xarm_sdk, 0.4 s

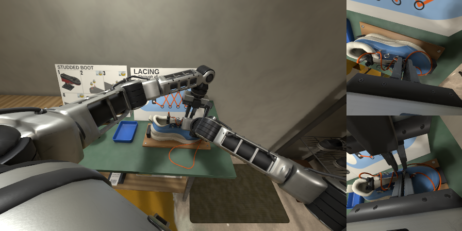R 476 147 111, 58 45 -68, 42 -88 -22, 4. L 510 168 118, -24 13 -96, 43 -88 -22, 14. Base. Head 28 45. Camera 112 39 531, 62 34 -70, 48 -88 0
right.set_servo_cartesian([475.7, 146.9, 111.2, -161.8, -44.3, 12.9])
right.set_gripper_position(34)
left.set_servo_cartesian([510.0, 167.6, 118.0, -167.0, 8.9, 28.0])
left.set_gripper_position(106)
base.move(0.0, 0.0, 0.0)
head.move(28.5, 44.7)

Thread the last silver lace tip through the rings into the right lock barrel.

right.set_servo_cartesian([466.6, 143.3, 124.0, -161.8, -44.3, 12.9])
right.set_gripper_position(48)
left.set_servo_cartesian([494.7, 159.0, 119.6, -166.9, 9.0, 27.9])
